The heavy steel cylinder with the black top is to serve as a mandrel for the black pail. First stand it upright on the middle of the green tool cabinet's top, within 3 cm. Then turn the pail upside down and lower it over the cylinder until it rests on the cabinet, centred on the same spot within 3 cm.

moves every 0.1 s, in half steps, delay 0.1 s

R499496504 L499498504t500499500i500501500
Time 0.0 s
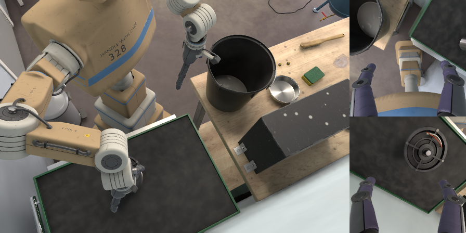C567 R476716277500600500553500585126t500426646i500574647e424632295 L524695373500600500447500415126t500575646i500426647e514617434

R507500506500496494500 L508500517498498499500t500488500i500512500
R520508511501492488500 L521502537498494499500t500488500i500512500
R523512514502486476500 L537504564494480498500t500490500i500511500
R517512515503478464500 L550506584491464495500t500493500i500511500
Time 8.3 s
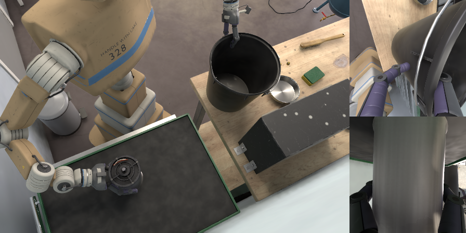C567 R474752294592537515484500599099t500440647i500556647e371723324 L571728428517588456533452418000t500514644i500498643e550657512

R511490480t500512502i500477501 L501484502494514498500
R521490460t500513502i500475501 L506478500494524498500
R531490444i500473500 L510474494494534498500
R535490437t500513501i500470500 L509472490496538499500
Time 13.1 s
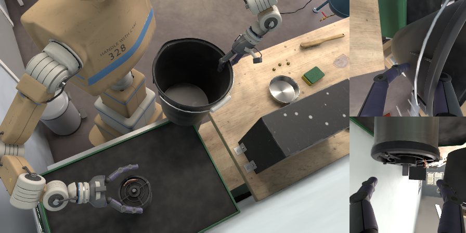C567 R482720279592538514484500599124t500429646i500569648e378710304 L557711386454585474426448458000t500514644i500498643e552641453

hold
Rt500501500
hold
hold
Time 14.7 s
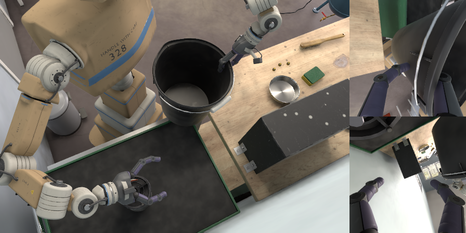C567 R500709286584539539481455587092t500444646i500553647e394697289 L557711385454585474426448458000t500514644i500497644e552641453

R545456541552478524500t500507500i500489500e605450470
R547452550547474525500t500508500i500496500e613438480
R545448557543470526500t500508500i500495500e623422489
R540446560529470524500t500508500i500496500e618410500
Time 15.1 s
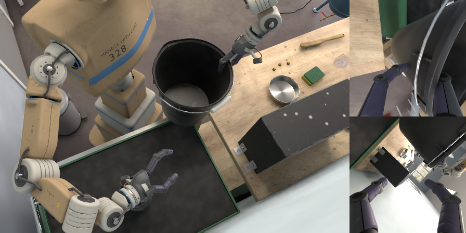C567 R509701295568533565479423561073t500453646i500542647e415688283 L557711385455585474426448457000t500514644i500497644e552642453

R533452556515474521500t500503500i500499500e600406512
R528456557507474519500t500506500i500485498e599398524
R527454563496472522500t500501500i500497500e596382542
R528452572483470526500t500512498i500484497e592374560
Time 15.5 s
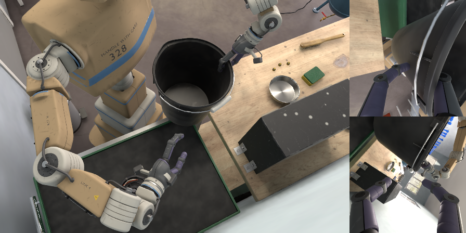C567 R516692306548533581481414547057t500460646i500533646e436669284 L557711386454585474426448458000t500514644i500497644e552641453

R524452575469472531500t500501500i500506501e581376576
R518460571456476532500
R513468561449480530500i500509501
R509476552447486527500
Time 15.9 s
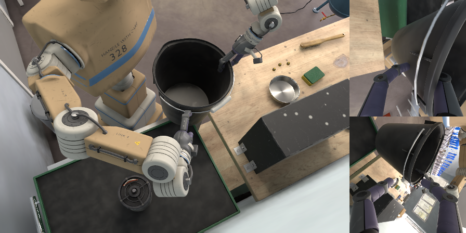C567 R521684320522560577488424563057t500462646i500536647e452644299 L557711386454585474426448458000t500514644i500497644e552641453

R510482548445492527500 Li500531479
R510488546443496526500
R511494544451496520500
R514500547463498515500e535486580
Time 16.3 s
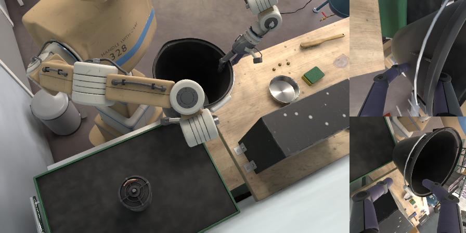C567 R523681328504588548496452588059t500462646i500538647e462628321 L557711386454585474426448458000t500514644i500497644e552641453

R513508543480500507500e526500548
R510514532e522510525
R506512518500500500500e516514509
Re510512503
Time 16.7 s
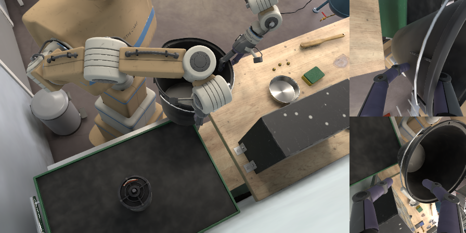C567 R527683336499593536498464593059t500462646i500538647e467626333 L557711386454585474426447458000t500514644i500497644e552641453

R496500501500500500500
hold
hold
R493514502t500512500i500488500
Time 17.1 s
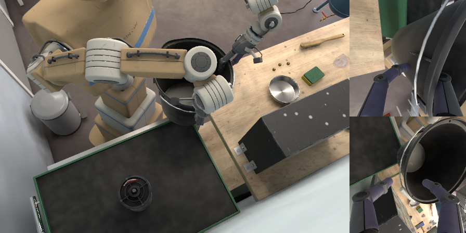C567 R527684336499593536498464593059t500462646i500538647e468627334 L557711386454585474426448458000t500514644i500497644e552641453

R494532500
R494550498t500512500i500488500
R494560498501500498500t500505499i500493499
R493566502t500514496i500480494
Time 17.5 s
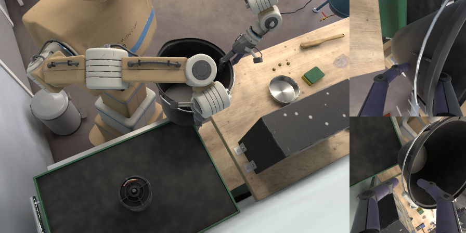C567 R527691336499593536498464593034t500475646i500526647e468629330 L557711386454585474426448458000t500514644i500497644e552641453

R493566504t500505499i500494498
R495560505t500506499i500491498
R495552505t500494502i500507503
R495540503i500507503
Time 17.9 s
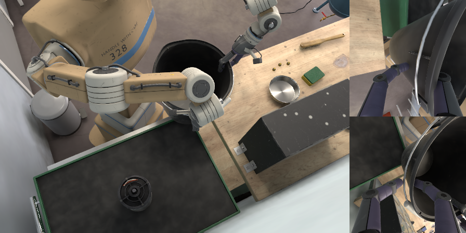C567 R527704336499593536497464593019t500483644i500518645e468635321 L557711386455586475426449457000t500513644i500496644e552641453

R495526503i500508502
R496512501i500504501
R495504503
Ri500499500 L495496503497500505500
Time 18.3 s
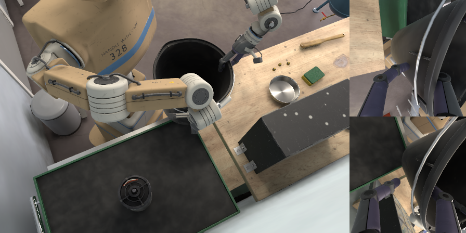C567 R527710336500593536498464593033t500477646i500526647e468639318 L557711386455585474426448457000t500513644i500496644e552641453

Ri500498499
Ri500497499
Ri500497499
R494498500i500497499
R490498497
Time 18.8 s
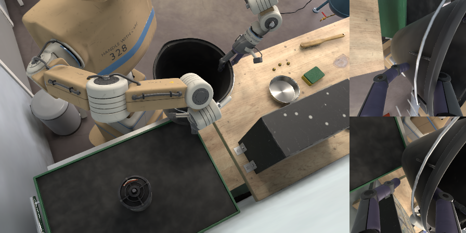C567 R527710337500593536498464593032t500477646i500525647e468639318 L557711386454585474427447458000t500513644i500496644e552642453

Ri500496499
hold
R494498500i500494499
hold
Rt500509500
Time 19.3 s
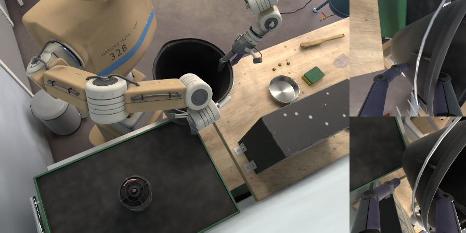C567 R526710336500593536497464593032t500477646i500526647e468639317 L557711386454585474427447458000t500513644i500497644e552642453

Rt500523494i500494499
Rt500529485
Rt500529480
Rt500524477
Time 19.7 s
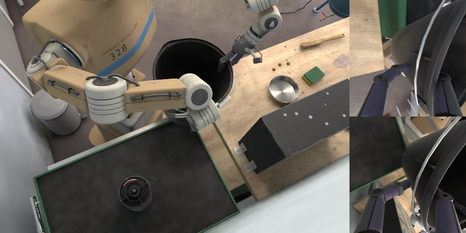C567 R526710336500593536498464593008t500502637i500526647e468639317 L557711386454585474427447458000t500513644i500497644e552642453

Rt500521475 L498494501
Rt500518473
Rt500514477
Rt500512474
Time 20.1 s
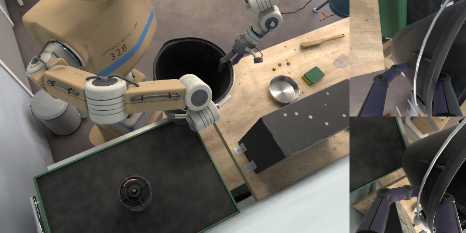C567 R526710336500593536498464593000t500521617i500532648e468639317 L557711386454585474427447458000t500513644i500496644e552642453

Rt500514480
Rt500512485i500484498
Rt500510490i500482498
Ri500480498
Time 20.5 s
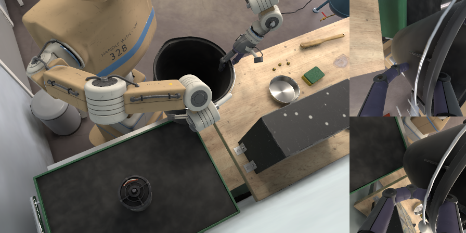C567 R526710335500593536498464593000t500526609i500536648e468639316 L557711386454585474427447458000t500513644i500496644e553641454

L492498498501500498500t500481489i500525485
Lt500493497i500509496
L494496498502500499500t500501500i500499500
L496494499503500497500t500503500i500497500
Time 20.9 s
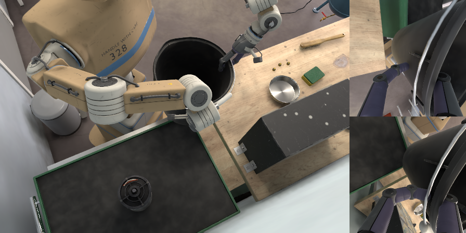C567 R526710335500593536498464593000t500526609i500536648e468639316 L557711386455586475425448458000t500513644i500496644e552641454

L496494499504500493500t500506500i500496500
L496496501505500491500t500519501i500478500
L497494503505498491500t500526502i500467501
L498490506506498491500t500519502i500473501
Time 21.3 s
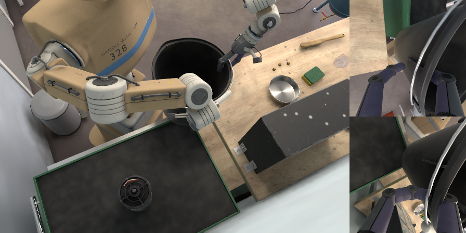C567 R526710336500594535498465594000t500527609i500536648e468638317 L557710386460589477423454456028t500526645i500481646e551639452

L499486504507500489500t500507501i500486501
L501480502505500489500i500496500
L499474504504500493500
L499466504503500497500
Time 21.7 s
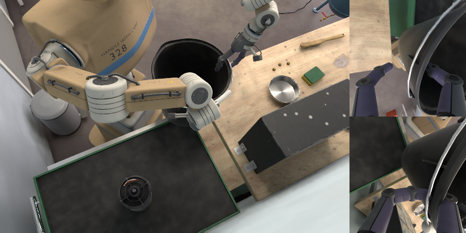C567 R526710336500594534498466594000t500528609i500536648e468638317 L558707387466592480420461454060t500539646i500462647e548635450

L499456504
L501442504
L502432507499500502500
L506430508496500507500
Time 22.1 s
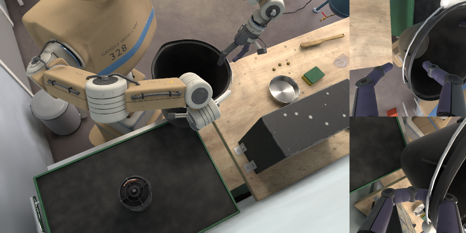C567 R526710336499594534498466594000t500527609i500536648e468638317 L559698387467592481420462454060t500539646i500462646e544631449

L514434516491500512500
L529454539479498517500
L542474561467496522500
L549492573460494525500
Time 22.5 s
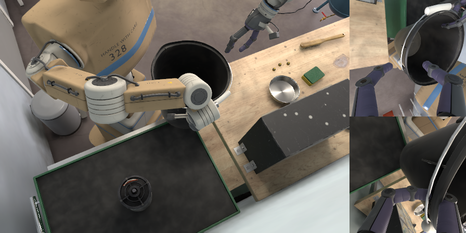C567 R526710336500594534498466594000t500527610i500535648e468638317 L564686392459586471424450458060t500539646i500462646e542627451

L545502570460494525500
L533508554470494519500
L521508537478496513500
L508504517488498507500
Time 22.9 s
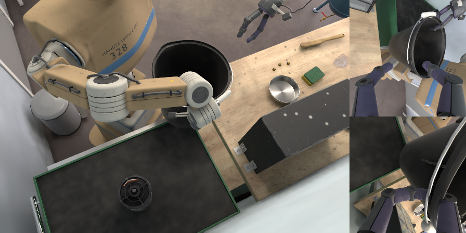C567 R527710337499594534498466594000t500527610i500535648e468638317 L573686404448569450435430470060t500539646i500462646e552636472

L499500504
hold
hold
hold
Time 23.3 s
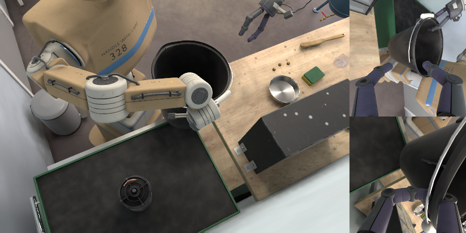C567 R526710336500594534498466594000t500527610i500535648e468638317 L574687405447566447437427473060t500539646i500462646e554639475

hold
L492496498
L490496497
hold
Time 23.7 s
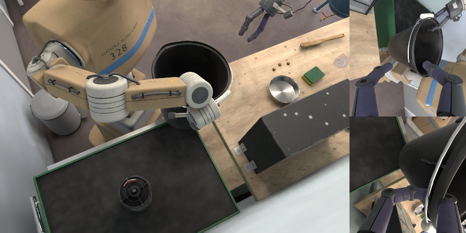C567 R526710336499594534498466594000t500527610i500535648e468638317 L574687405447566447437427473060t500539646i500462646e554639475

L494498498
L494498498
hold
R495494497
R496488482
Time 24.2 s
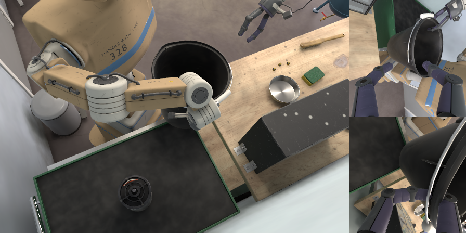C567 R526710336500594534498466594000t500527610i500535648e468638317 L573687405447566447437427473060t500539646i500462646e554639476

R499478467499498498500
R502466453491494494500
R503456449484488491500
R503452451478484488500
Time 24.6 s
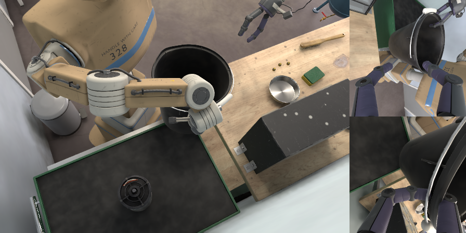C567 R527706330501595531495469595000t500527610i500535648e468636320 L574687405447566447437427472060t500539646i500462646e554639476

R502452455473482485500
R499452456471482484500
R499452458471480484500
R500452463472480482500
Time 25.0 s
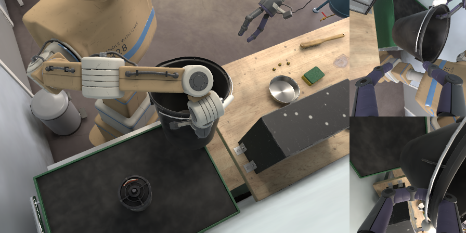C567 R529697319507599512481490598000t500527610i500535648e465628326 L573687405447566447437427473060t500539646i500462646e554639476

R499452467474480481500e476478496
R498450468474478481500e474484487
R496450470474478481500
R495452474474478481500
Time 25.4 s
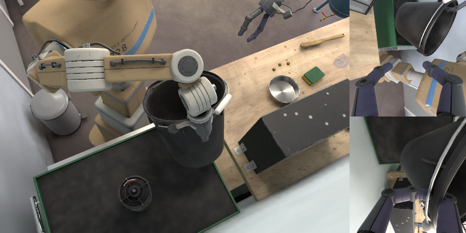C567 R530688311520598493467514593000t500528610i500536648e459622325 L573687405447566447437427472060t500539646i500462646e554638476

R494454478476478481500
R493454480477478479500
R491452481477478479500e454492471
R488452482477478477500
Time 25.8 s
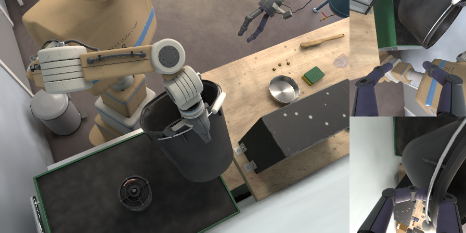C567 R531678306536591479456537582000t500528609i500537649e449617322 L573687405447566447437427473060t500539646i500462646e554638476

R488452484479478478500
R487452488479478478500
R484452491479478478500e452506464
R484452491478478475500
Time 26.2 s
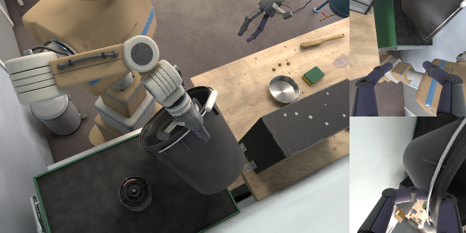C567 R530669302554579471451557566000t500529608i500538649e437616315 L573687405447566447437427472060t500539646i500462646e554639475

R482452491478480475500t500507488
R479454494478480473500e446520463
R476454496478478473500i500476496e446532453
R475456493478478473500e448538453
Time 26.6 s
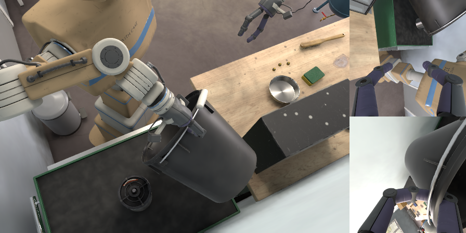C567 R527659300571563468454576547000t500530608i500540649e425618308 L573687405447566447437427472060t500539646i500462646e554639475

R475458493479480472500e448546453
R470460494481480470500e446556453
R469462494481482470500
R467462493482482468500
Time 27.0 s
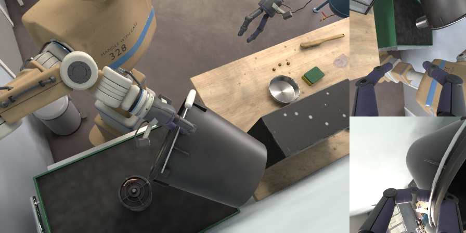C567 R522650299586543472465589528000t500531607i500541649e413627298 L573687405447566447437427472060t500539646i500462646e554639475

R465464493482482468500
R463468490482482466500
R461472490482482466500
R459476489485484465500
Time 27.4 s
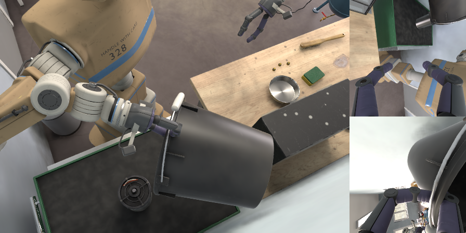C567 R516643297596519479483598511000t500531606i500543649e399642290 L573687405447566447437427472060t500539646i500462646e554639475

R456478488487484463500
R452480487488486461500
R448482484488486460500
R446486484490486458500
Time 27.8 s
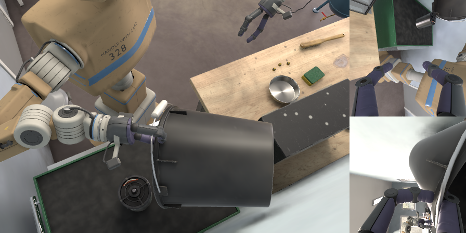C567 R507639294599494489506600501000t500531606i500544649e387663288 L573687405447566447437427472060t500539646i500462646e554639475

R441492480492486459500
R437496479495488457500
R433500478497488456500e466558528
R430504475500490454500e475544524
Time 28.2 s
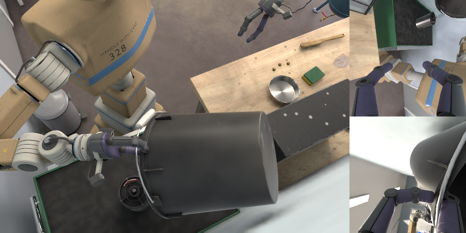C567 R495638289595467499533595498000t500532605i500545649e376680293 L573687405447566447437427472060t500539646i500462646e554639475

R426508476502490455500e476524520
R418516474503490457500e481502516
R416522473504490462500e487494509
R421522477503494472500e490490508
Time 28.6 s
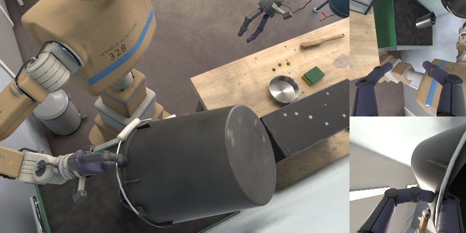C567 R479640283582443503557582501000t500532605i500545649e369687300 L573687405447566447437427472060t500539646i500462646e554639475

R436518483503496480500e493492504
R451512489e499498504
R469506494500496492500e504504499
R485500500
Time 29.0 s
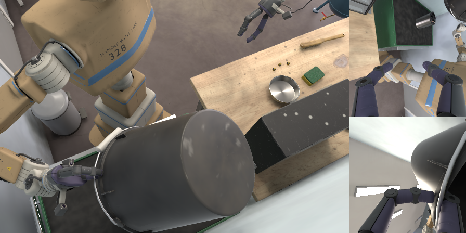C567 R465645277574433504567574504000t500532605i500545649e364686304 L573687405447566447437427472060t500539646i500462646e554639475

hold
hold
hold
R498492506500500492500
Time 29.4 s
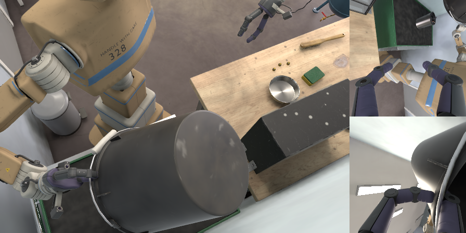C567 R463646277574433505567574505000t500532605i500545649e364687304 L573687405447566447437427472060t500539646i500462646e554639475

R499496504 L499500504
R501506504e510488484 L499510504e501512498
R499518504e511486480 L499524504e500526508
R498534506e516494477 L499538504e501540513
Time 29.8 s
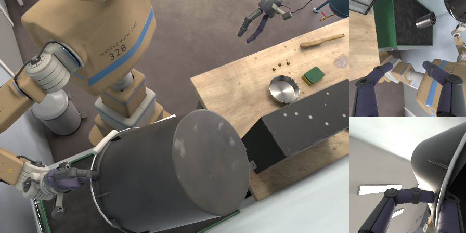C567 R463647277573432505568573505000t500532605i500545649e365686303 L573688404447566447437427472060t500539646i500462646e554639475

R499546504e521504475 L498550506e501548513
R501544504e520514478 L497548503e502548507
R501538504e517522484 L497544503e501546504
R499534504e516524486 L499540504e501544502
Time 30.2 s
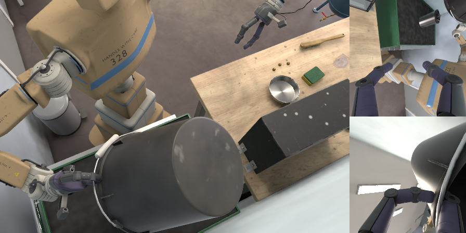C567 R463657277573432505568573505000t500532605i500546649e367687300 L573698405447566447437427472060t500539646i500462646e554648478

R499536504e514526485 L498540506e501544502
R501534504e514528487 L499538504e502542501
R501532504e514528487 L499536504e502542499
R501534504e516528488 L499538504e502544499
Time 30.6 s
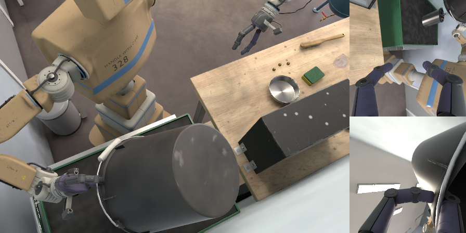C567 R463666277573432505568573505000t500532605i500546649e368693299 L573706405447566447437427472060t500539646i500462646e554656479

R499532504e513526489 L499534504e500542500
R499522504e510524492 L497526503e498538499
R498506506e510512492 Le500522500
Re512504493
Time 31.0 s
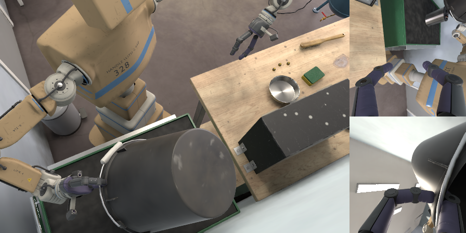C567 R463673277573432505568573505000t500532605i500546649e369698298 L573714405447566447437427472060t500539646i500462646e554664480

hold
R501496502500500494500
hold
hold
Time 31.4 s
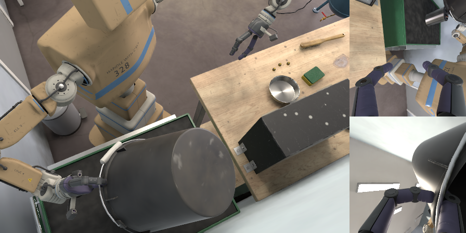C567 R463673277573431505568573505000t500532605i500546649e370698297 L573714405447566447437427472060t500539646i500462646e553664480

hold
R498494506e495516505
Re490526508
Re489528510
